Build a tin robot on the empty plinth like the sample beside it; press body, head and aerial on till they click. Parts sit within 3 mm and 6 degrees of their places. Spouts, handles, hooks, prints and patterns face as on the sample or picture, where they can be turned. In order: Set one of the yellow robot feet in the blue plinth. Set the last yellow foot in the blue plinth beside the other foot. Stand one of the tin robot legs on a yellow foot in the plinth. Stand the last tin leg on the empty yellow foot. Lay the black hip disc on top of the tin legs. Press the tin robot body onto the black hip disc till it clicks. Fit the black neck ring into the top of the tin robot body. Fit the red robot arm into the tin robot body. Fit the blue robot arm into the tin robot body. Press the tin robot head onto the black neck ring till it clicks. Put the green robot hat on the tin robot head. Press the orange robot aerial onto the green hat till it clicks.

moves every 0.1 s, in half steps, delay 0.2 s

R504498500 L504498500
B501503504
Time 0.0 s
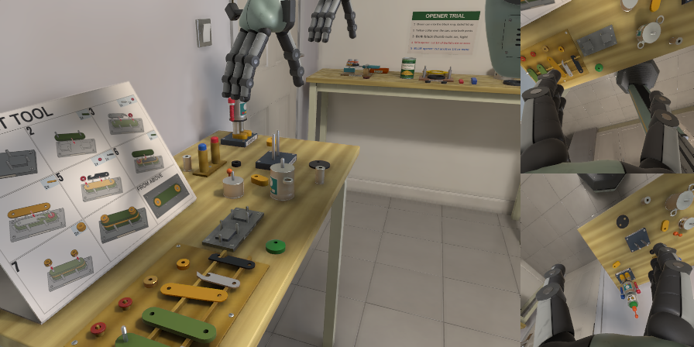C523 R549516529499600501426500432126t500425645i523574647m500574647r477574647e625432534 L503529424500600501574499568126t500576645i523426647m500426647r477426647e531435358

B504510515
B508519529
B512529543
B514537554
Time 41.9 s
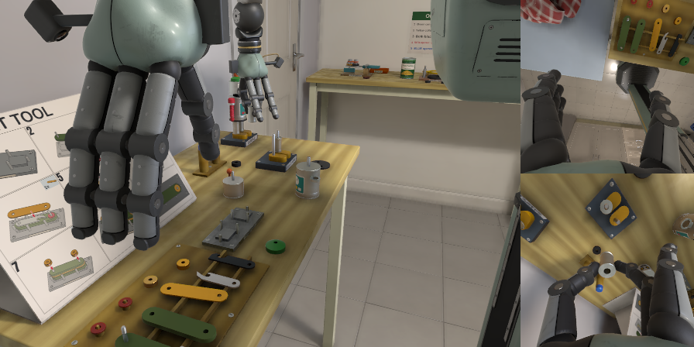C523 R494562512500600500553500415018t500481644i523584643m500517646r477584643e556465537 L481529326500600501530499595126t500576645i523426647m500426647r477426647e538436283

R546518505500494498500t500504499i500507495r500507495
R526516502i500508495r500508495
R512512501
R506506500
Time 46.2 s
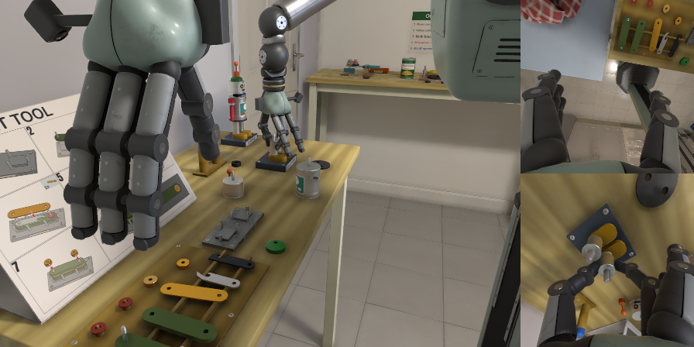C523 R506586513499600500561501421018t500481644i523588640m500517646r477587641e564479543 L481529326500600501530499595126t500576645i523426647m500426647r477426647e538436283

Rm500485495r500501499
Rt500501501i500501499m500494499r500505497
Rt500481506i500509494m500514504r500510494
Rt500463505i500516489m500540504r500513491
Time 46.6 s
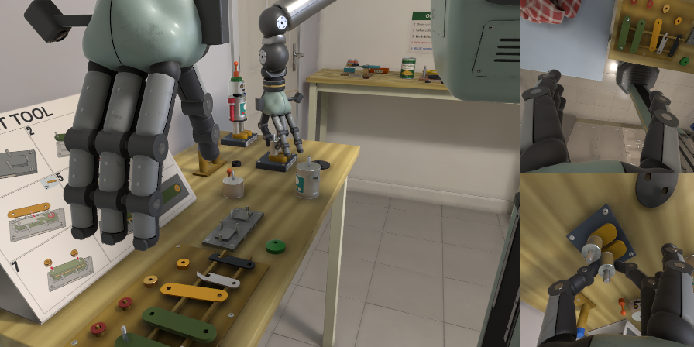C523 R506586513499600500561501421018t500481645i523583643m500517646r477584643e565479543 L481529326500600501530499595126t500576645i523426647m500426647r477426647e538436283

Rt500449499i500516489m500549502r500515489
Rt500457496i500512491m500543497r500510492
Ri500507494m500526494r500506495
Rm500513496
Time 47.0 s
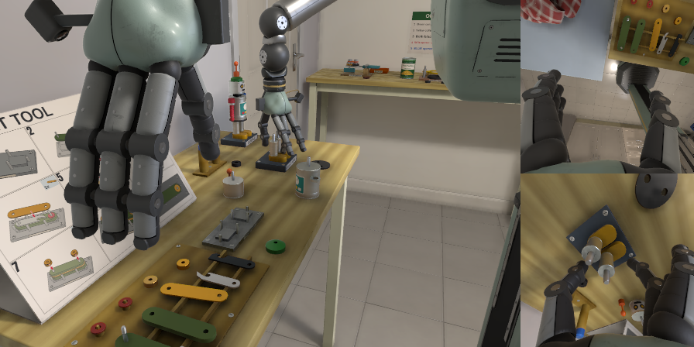C523 R506586513499600500561501421078t500453651i523596635m500548652r477596635e565479543 L481529326500600501530499595126t500576645i523426647m500426647r477426647e538436283

Rt500494498r500501499
R502496500t500499498m500500499r500501499
R502480500t500503499m500494500
R502462500t500507499m500491500
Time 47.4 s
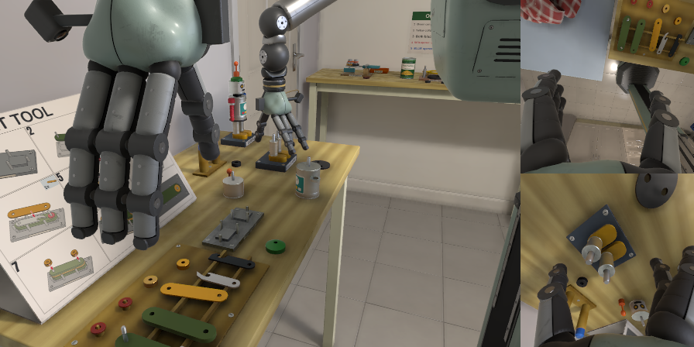C523 R506586513499600500561501421126t500426646i523602629m500574647r477602630e565479543 L481529326500600501530499595126t500576645i523426647m500426647r477426647e538436283

R510438499500504500500t500509500m500490500
R524428500500512500500t500511500m500490500
R550456499502538500500t500509500m500489500
R572494499502562500500t500507499m500489499
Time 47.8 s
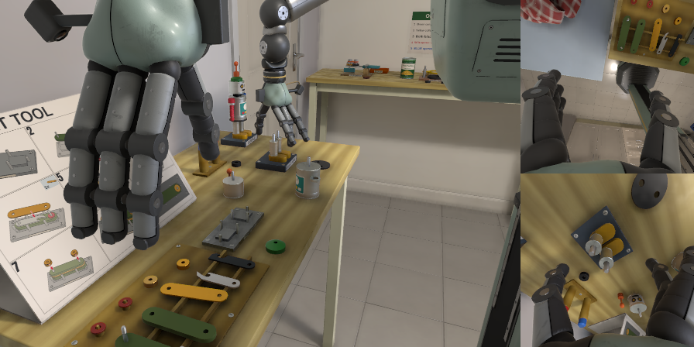C523 R507578513499600500560501420115t500432645i523602629m500565647r477603629e567476544 L481529326500600501530499595126t500576645i523426647m500426647r477426647e538436283

R580518498500572498500t500506499m500489499e555516518
R578526499498574498500t500506500m500489500e553516514
R574534499500576498500t500507500m500489496
R566542497500574500500t500508500m500489492
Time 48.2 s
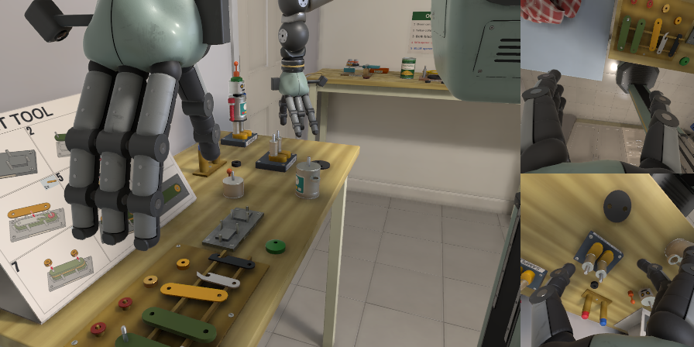C523 R520575512499600501524501403092t500442645i523602629m500552646r477603629e579476548 L481529326500600501530499595126t500576645i523426647m500426647r477426647e538436283

R554548496500568500500t500509499m500495495
R540550499498562500500t500509498m500497495
R526548500498548500500t500509495
R516542499500532500500t500509492
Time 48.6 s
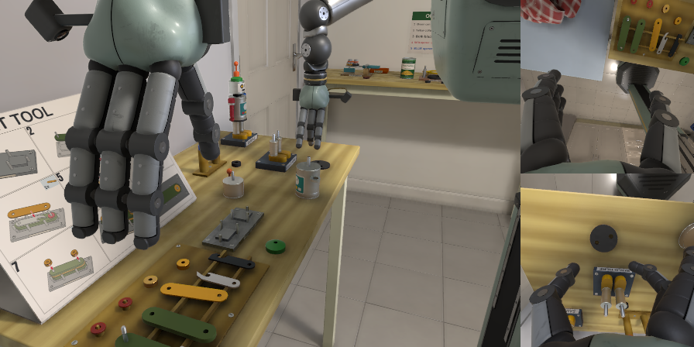C523 R534584512500600501470501405072t500449645i523602629m500538640r477603629e589482550 L481529326500600501530499595126t500576645i523426647m500426647r477426647e538436283

R508530499500516500500t500501501i500499501m500496499r500499501
R502520500500506500500t500501499i500501500m500500499r500500499
R502508500t500502498m500499500r500500499
Rt500505498i500498502m500495499r500499501
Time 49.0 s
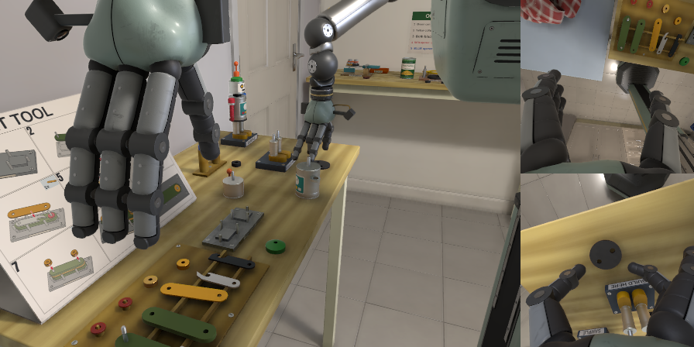C523 R538593512500600500445500416061t500459640i523602629m500537638r477603629e590486550 L481529326500600501530499595126t500576645i523426647m500426647r477426647e538436283

Rt500501497i500499501m500501500r500501500
Rt500500497i500501499
Rt500500497
Ri500501499
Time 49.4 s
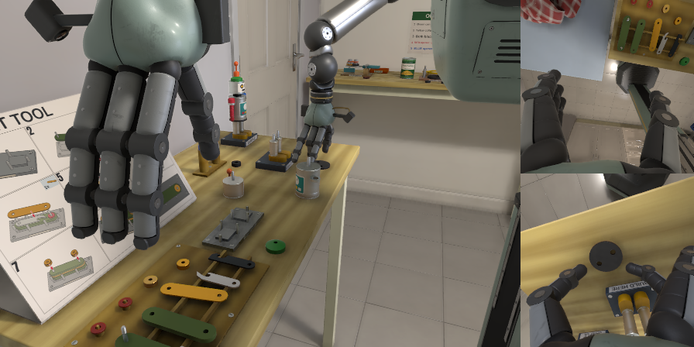C523 R538595512500600500445500417055t500461639i523601631m500534637r477603629e590486550 L481529326500600501530499595126t500576645i523426647m500426647r477426647e538436283

Ri500501499
hold
R502502498
R504514498500502500500i500502498
R504524500500504500500
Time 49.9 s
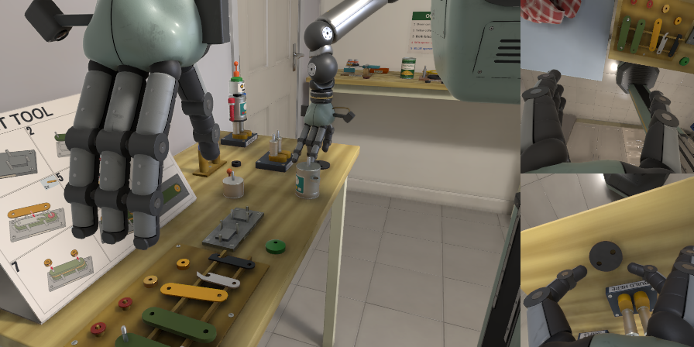C523 R538594512500600500445500417058t500461636i523601631m500537638r477603629e590486550 L481529326500600501530499595126t500576645i523426647m500426647r477426647e538436283

R504528500
R502526500
R502518500
R502510500
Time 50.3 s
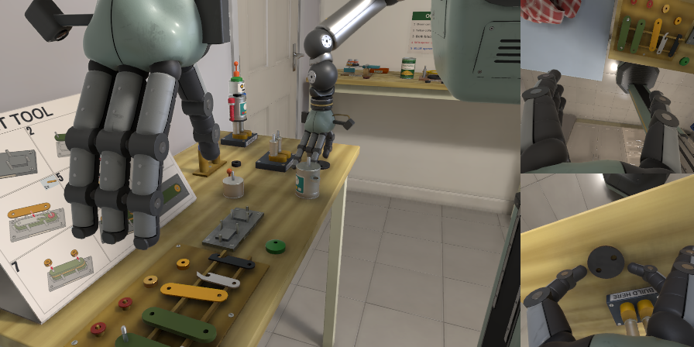C523 R539600512500600500443500418058t500461636i523601631m500537638r477603629e589488550 L481529326500600501530499595126t500576645i523426647m500426647r477426647e538436283

hold
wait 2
R502504500t500502498i500502498m500499498
R502506500t500505493m500495493
R502506498
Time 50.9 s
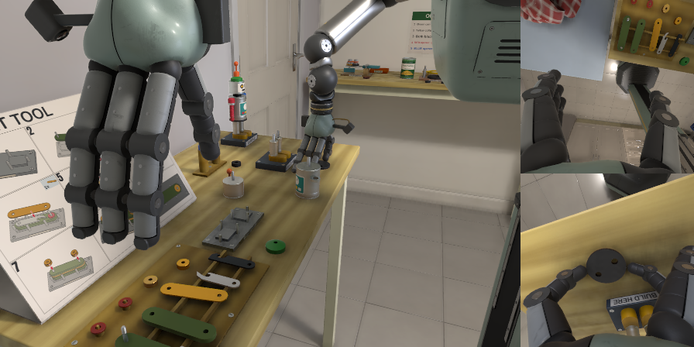C523 R538602512500600500444500417058t500461636i523601631m500537638r477603629e588489549 L481529326500600501530499595126t500576645i523426647m500426647r477426647e538436283

R502506498i500502498m500495495
Rt500501503m500498502
R502500500t500501505i500499500m500495502r500498502
R502498500t500501505i500498501r500496504
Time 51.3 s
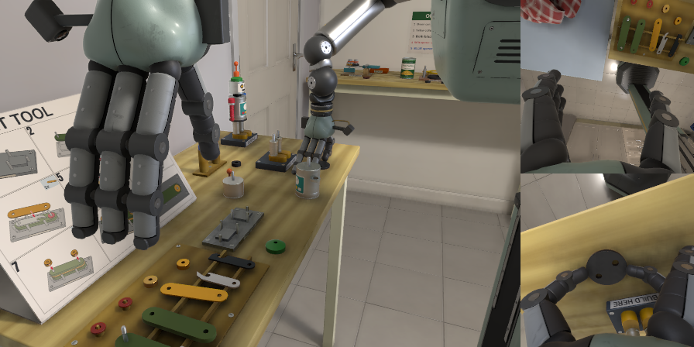C523 R538603512500600500443500417050t500465630i523600631m500533631r477603629e587489549 L481529326500600501530499595126t500576645i523426647m500426647r477426647e538436283

R502496500t500503501i500498502m500494498r500495504
R502488500t500504499m500494497r500496504
R502472500i500500499m500493496r500496503
R498446502t500506497i500499501r500495504
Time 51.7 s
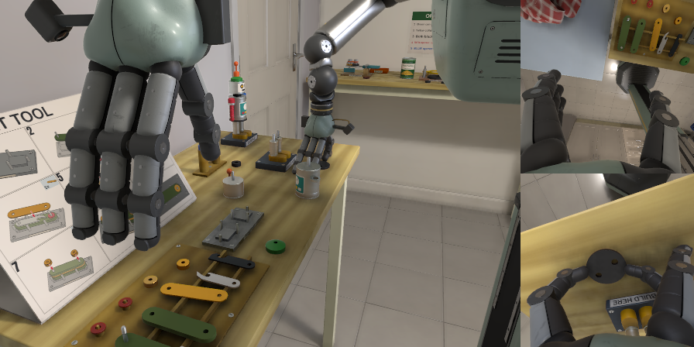C523 R538602512500600500444500417050t500464634i523595635m500532633r477599632e587489549 L481529326500600501530499595126t500576645i523426647m500426647r477426647e538436283

R490426501i500497502m500492497
R476412502t500507497m500491497r500498501
R458412505500504500500t500508497i500498501m500490496r500499501
R435430510500524498500
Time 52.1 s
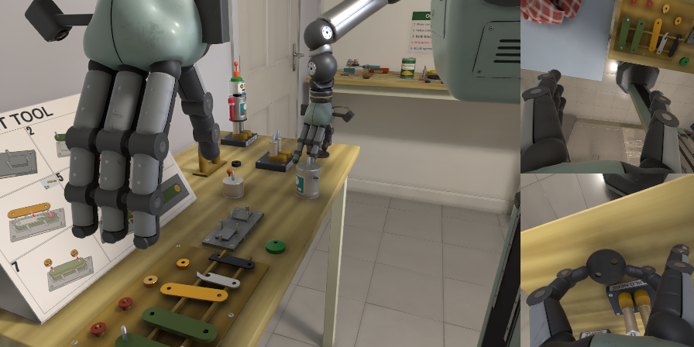C523 R537592512500600500443500418049t500465633i523593637m500532632r477592638e591486550 L481529326500600501530499595126t500576645i523426647m500426647r477426647e538436283

R419452512500544498500i500501500m500489496r500500499
R413472512502554500500
R421486511502552500500t500508497i500502499r500499500e429486481
R435496510500540500500e443488484
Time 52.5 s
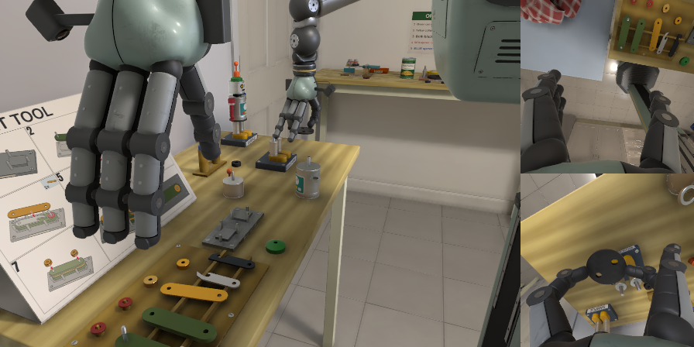C523 R524576514500600500430500428050t500465633i523587641m500532632r477589640e584481549 L481529326500600501530499595126t500576645i523426647m500426647r477426647e538436283

R453502507500524500500i500498501e457490487
R474508504500512502500e469490488
R488508503e481492491
R496504502i500497501
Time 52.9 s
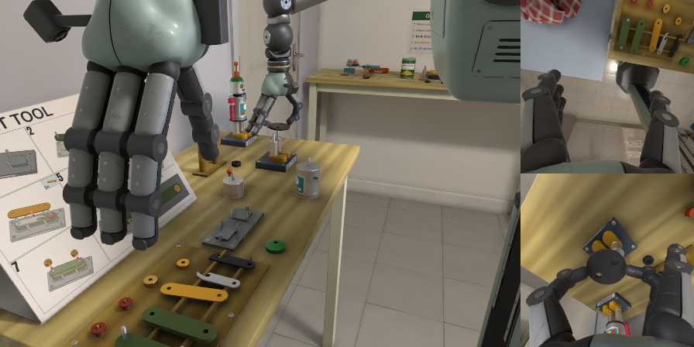C523 R510575516500600500413500451050t500465633i523589640m500532632r477584643e571478546 L481529326500600501530499595126t500576645i523426647m500426647r477426647e538435283

hold
Ri500496502
Ri500495503
hold
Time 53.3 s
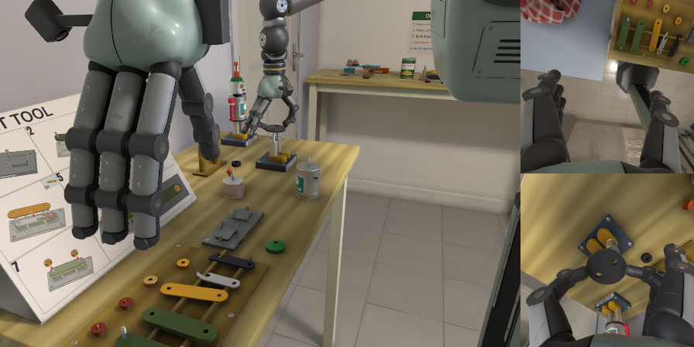C523 R507576517500600500411500454050t500465633i523585642m500532632r477584643e569477545 L481529326500600501530499595126t500576645i523426647m500426647r477426647e539436283

hold
R502500500
hold
hold
hold
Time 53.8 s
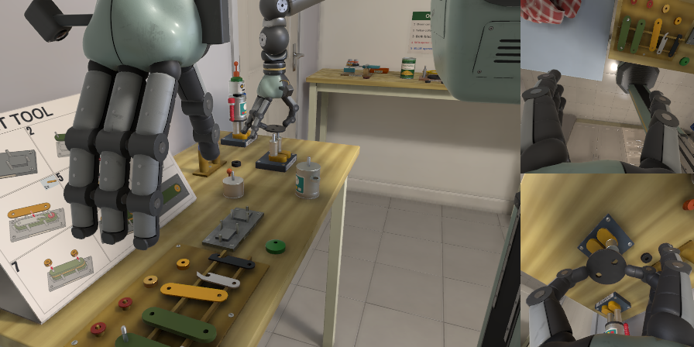C523 R507576517500600500411500454050t500465633i523580645m500532632r477584643e569477545 L481529326500600501530499595126t500576645i523426647m500426647r477426647e538436283

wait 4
R504502498502500498500
R506506498
R506506500502498498500
R504506500
R502508500
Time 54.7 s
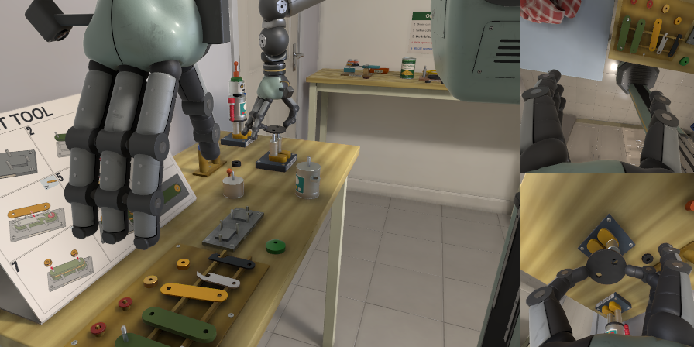C523 R507577516501600501411501454050t500465633i523580645m500532632r477584643e569477545 L481529326500600501530499595126t500576645i523426647m500426647r477426647e538436283

R502510500t500508496i500500499m500490497
R502510500
R502510500
R502508500i500498501m500489497
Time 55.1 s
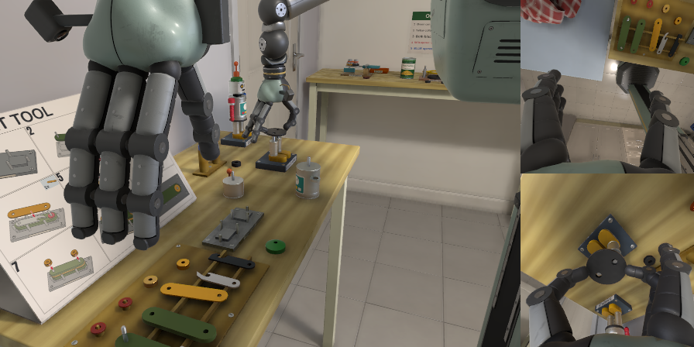C523 R508579517501600501412502453050t500465633i523580645m500532632r477584643e568478544 L481529326500600501530499595126t500576645i523426647m500426647r477426647e538436283

R502508500
R502510500
R502510500
R502510500
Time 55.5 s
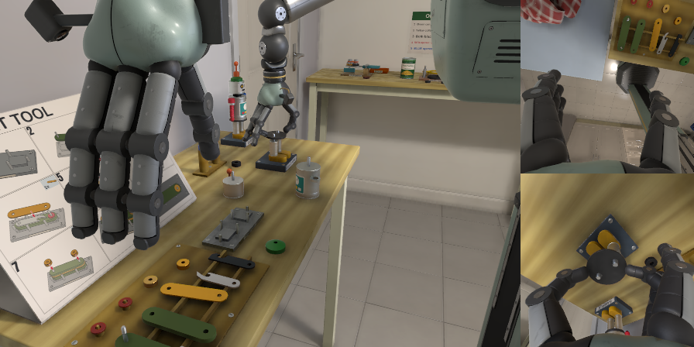C523 R508581517501600501412502453050t500465632i523578645m500532632r477584643e567479544 L481529326500600501530499595126t500576645i523426647m500426647r477426647e538436283

R502508500
R502498500
hold
hold
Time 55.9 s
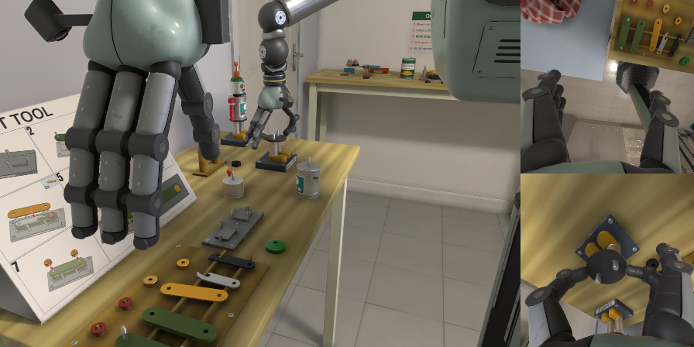C523 R508583517501600501412501453050t500465631i523577645m500532632r477584643e567480544 L481529326500600501530499595126t500576645i523426647m500426647r477426647e538436283

hold
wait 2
Rt500507498r500505497
Rt500506501i500502499m500491500r500508495
Rt500496508i500509495m500503509r500506496
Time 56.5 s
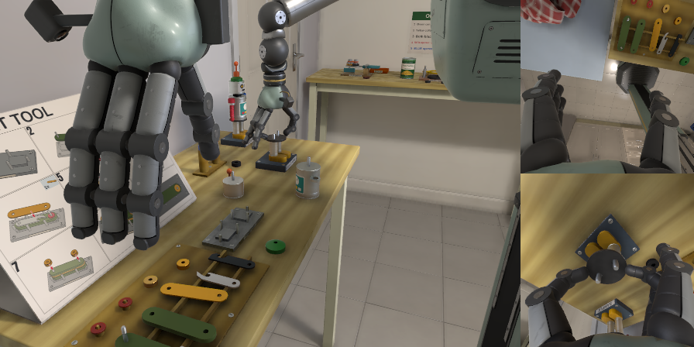C523 R508583517501600501412502453050t500465631i523577645m500532632r477584643e567480544 L481529326500600501530499595126t500576645i523426647m500426647r477426647e538436283

Rt500478515i500514492m500523516r500510492
Rt500465512i500518489m500537514
Rt500469507i500517489m500535506r500512490
Ri500513490r500510492
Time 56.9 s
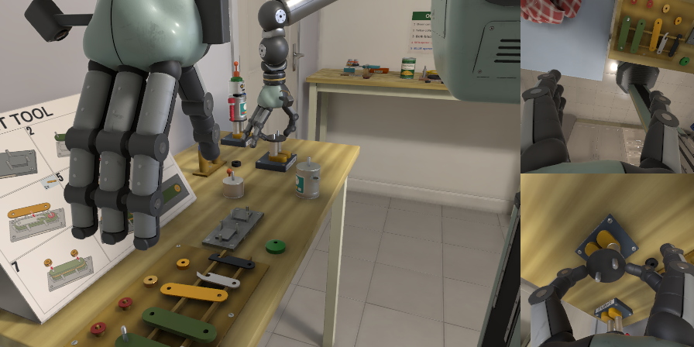C523 R508583517501600501412501453060t500460639i523584642m500538641r477590639e567480544 L481529326500600501530499595126t500576645i523426647m500426647r477426647e538436283

Rt500492499m500509498r500506495
Rt500495499r500503498
Rt500497500
Ri500502498m500501500
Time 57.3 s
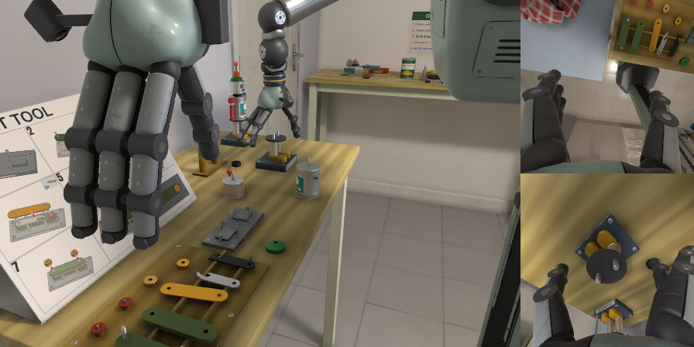C523 R508583517501600501412502453125t500429646i523600631m500572647r477601630e567480544 L481529326500600501530499595126t500576645i523426647m500426647r477426647e538436283

Rt500498499i500504496m500499500
R502488498t500503499m500496500
R502472498t500507499m500492500
R505452490t500510500m500490500
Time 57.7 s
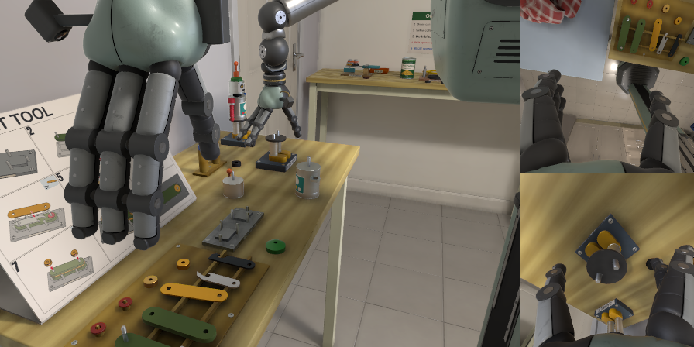C523 R508583517501600501412502453126t500426646i523598633m500574646r477603629e567480544 L481529326500600501530499595126t500576645i523426647m500426647r477426647e538436283

R512438477t500511500m500489500e506470500
R520446449500502500500t500509500m500489500e494458494
R529470422500504500500t500507500m500496500e481470489
R535488404500506500500t500506500m500495500e469488486
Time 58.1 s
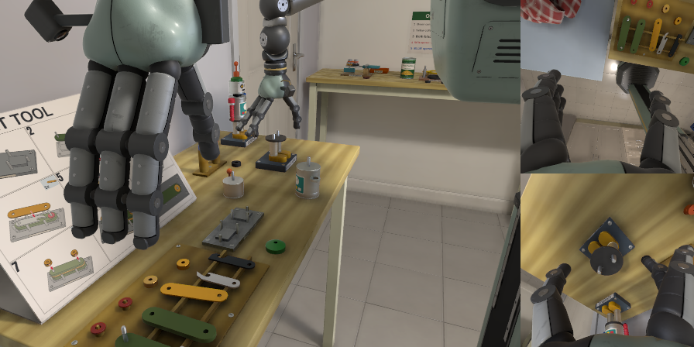C523 R509574514501600501412501453109t500435645i523598633m500562647r477603629e569476545 L481529326500600501530499595126t500576645i523426647m500426647r477426647e538436283

R535496402t500503500m500499500
R535500404498504500500t500498500i500504497m500492500r500499501
R537500404498504502500t500497499i500505496m500499500r500500499
R534500412498504502500t500500499m500498500
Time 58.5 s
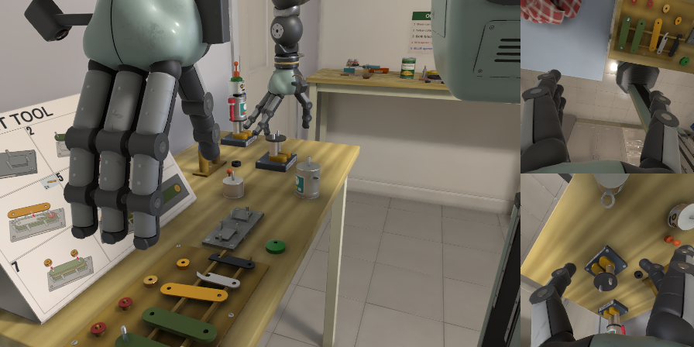C523 R515570495501600502410501456096t500443646i523598633m500556647r477603629e563472542 L481529326500600501530499595126t500576645i523426647m500426647r477426647e538435283

R532500420498504500500m500499500r500501499e446496466
R527504434498504500500t500505500i500500499m500492500r500501499
R520508447t500502500i500501499m500500499r500503497
R514512467t500503500m500498500
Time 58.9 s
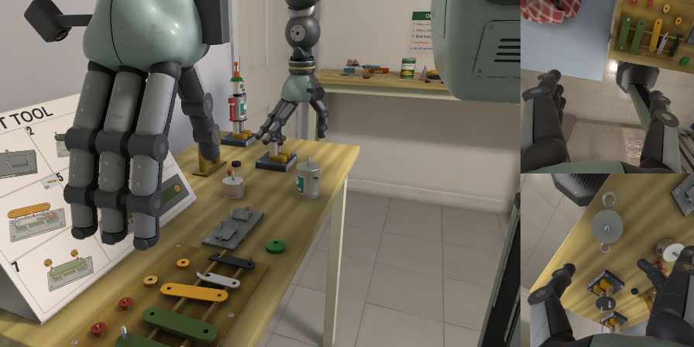C523 R521570477500600501409500459095t500441645i523601630m500553647r477600632e552472535 L481529326500600501530499595126t500576645i523426647m500426647r477426647e538436283

R509512485m500504500r500504496
R506508494i500503497r500503498
Ri500503497
Rr500504496
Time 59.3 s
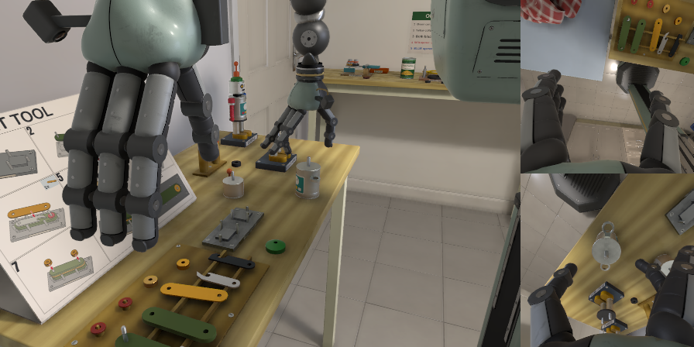C523 R525573467500600501408500460089t500444645i523600631m500551647r477599632e545473531 L481530325500600501530499595126t500576645i523426647m500426647r477426647e538436283

Rr500502498
hold
hold
hold
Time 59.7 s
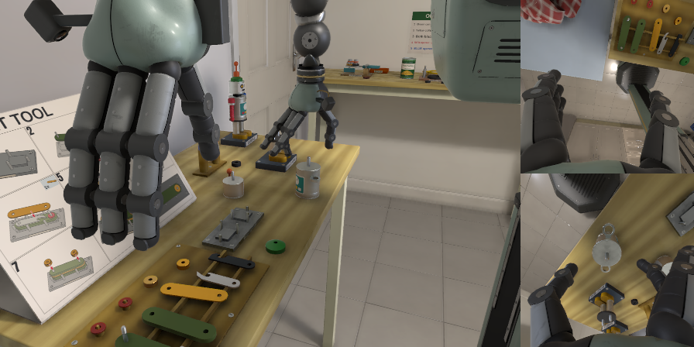C523 R525573466500600500408500460090t500445645i523600631m500553647r477603629e545474531 L481529326500600501530499595126t500576645i523426647m500426647r477426647e538436283

hold
R502500502
hold
R504500502
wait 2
R502500500i500502498
R504512498500498500500t500504500m500496500
R504526496500494500500t500505500m500495500
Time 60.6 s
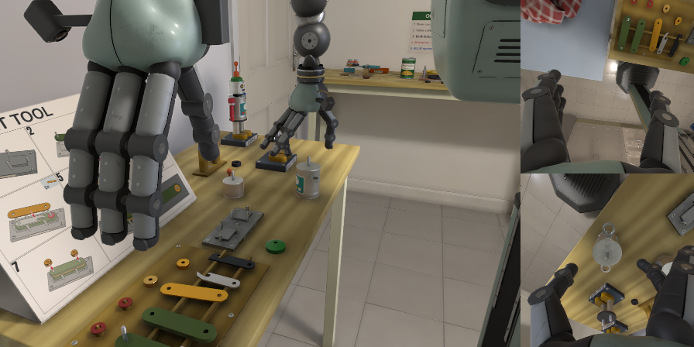C523 R525574467500600500408500460090t500445645i523600631m500553647r477603629e545474531 L481529326500600501530499595126t500576645i523426647m500426647r477426647e538436283

R504538498t500505500i500503497
R504546500m500495500
R502546502t500502500m500495500
R502542502t500502500m500495500e490524493
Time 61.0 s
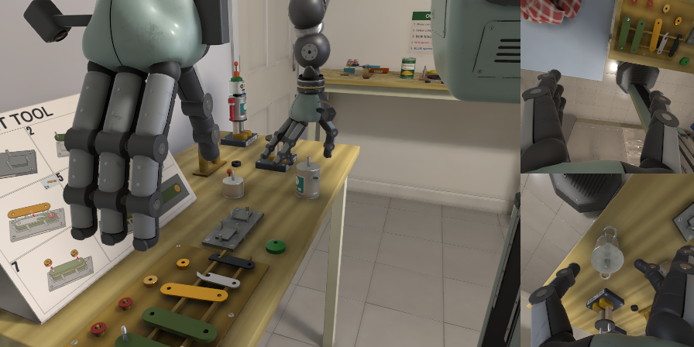C523 R525580466500600500409500458082t500449645i523599632m500548647r477603629e543478530 L481529326500600501530499595126t500576645i523426647m500426647r477426647e538436283

R502532500t500503500m500495500
R504524500t500504500m500495500
R504516500t500504500m500495500
R502508500t500504500m500495500
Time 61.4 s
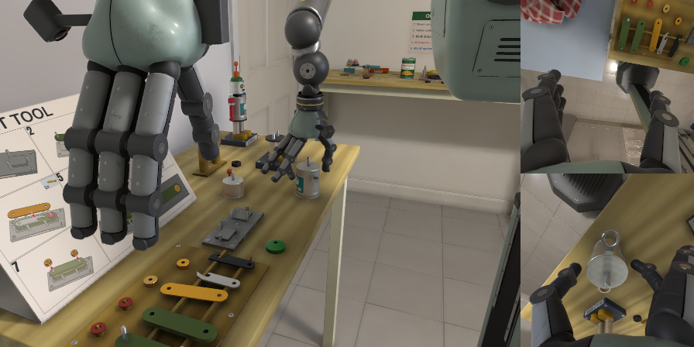C523 R525588466500600500409500458075t500451645i523599632m500543647r477603629e542483529 L481529326500600501530499595126t500576645i523426647m500426647r477426647e538435283

Rm500495500
Rt500504500m500495500
Rt500505500m500495500
Rt500505500m500495500
Rt500505500m500495500
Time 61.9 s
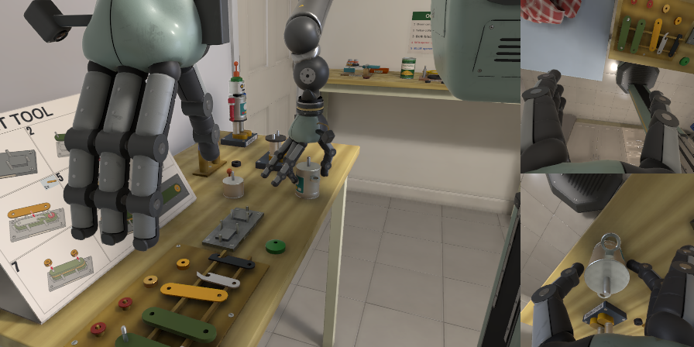C523 R525591466500600500409500458062t500456645i523599632m500536647r477603629e542485529 L481529326500600501530499595126t500576645i523426647m500426647r477426647e538435283

Rt500505500m500495500
Rt500505500m500495500
Rt500505500m500495500
R502496502t500506499i500503497m500490498r500499501
R502492502t500518497i500500499m500473491r500495505
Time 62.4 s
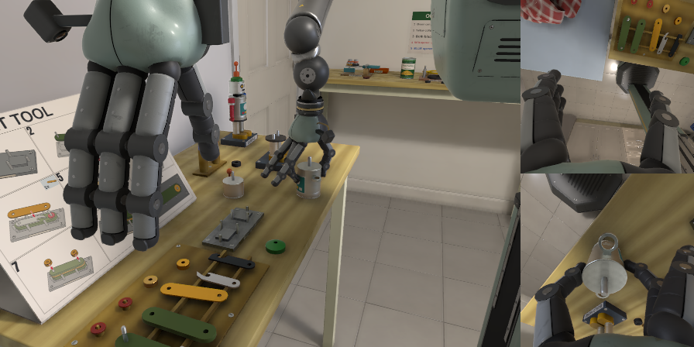C523 R525591466500600500409500458052t500461645i523599632m500531647r477603629e542485529 L481529326500600501530499595126t500576645i523426647m500426647r477426647e538435283

R502482502t500529492i500497502m500458481r500494505
R502472506500494500500t500532490i500495504m500456478r500494505
R497460518500476500500t500533489i500496503m500455477r500494505
R492452530500458500500i500497502r500494505
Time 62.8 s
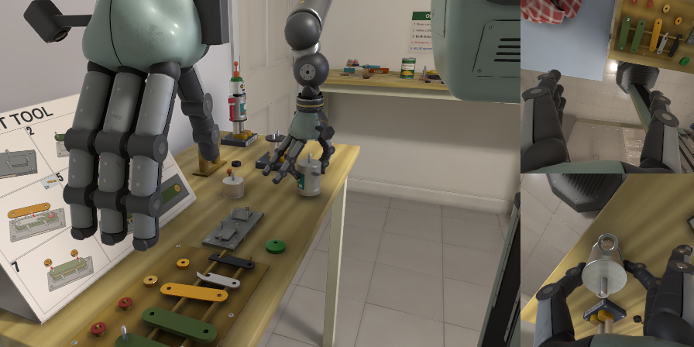C523 R525589466500600500409500458048t500463645i523596635m500528646r477599632e542484529 L481529326500600501530499595126t500576645i523426647m500426647r477426647e538435283

R491452537500442500500i500498501r500493505
R489458539498432500500e537462523
R487462541498428500500e539464523
R487464543500426500500i500503498r500496502e537472521
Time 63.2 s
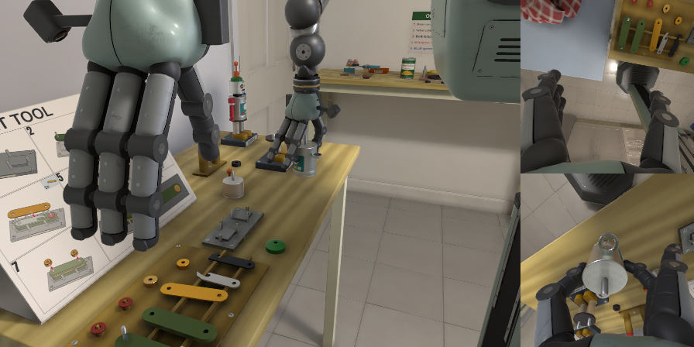C523 R523579472500600501426500433047t500464644i523588641m500529646r477592638e548477533 L481529326500600501530499595126t500576645i523426647m500426647r477426647e538435283

R489466543500426500500r500495503e533476514
R487468543500424500500
R485470545500426500500i500503498r500495503
R485472547500426500500
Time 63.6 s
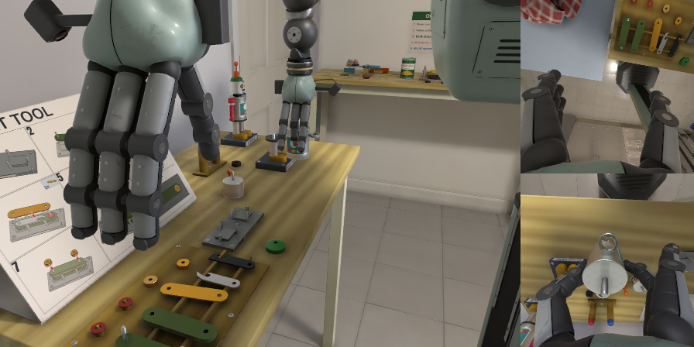C523 R520571482500600500479500402047t500464644i523586642m500529646r477586641e556470538 L481529326500600501530499595126t500576645i523426647m500426647r477426647e538436283

R487474549500426500500
R485478549500426500500e525486510
R484482551500426500500e522484506
R484486551500426500500e522488508
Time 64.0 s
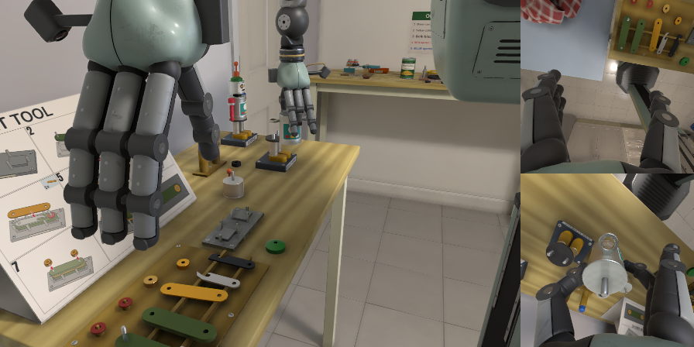C523 R516565493500600500534500406047t500464644i523586642m500529646r477582644e564467541 L481529326500600501530499595126t500576645i523426647m500426647r477426647e538436283

R484490551500426500500e516494505
R484494551500428500500e516496507
R487498549500434502500e514498505
R487500545500442502500
